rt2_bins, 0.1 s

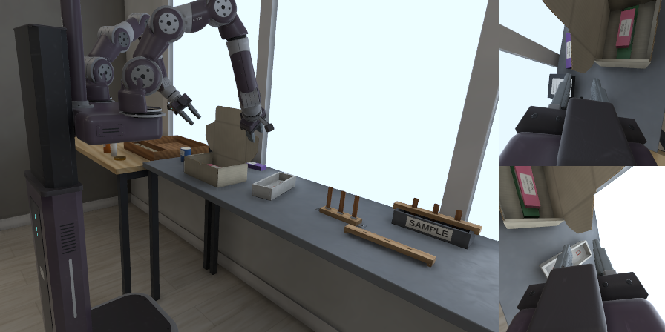R 506 -219 230, 60 43 -67, 75 -2 66, 42. L 519 213 228, 47 -54 -70, -83 0 -56, 40. Base. Camera -382 -1111 445, 67 69 -26, 73 -68 6

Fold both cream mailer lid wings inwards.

0 133 127 129 132 145 131 142 132 128 128 128 142 128 147 128 128 128
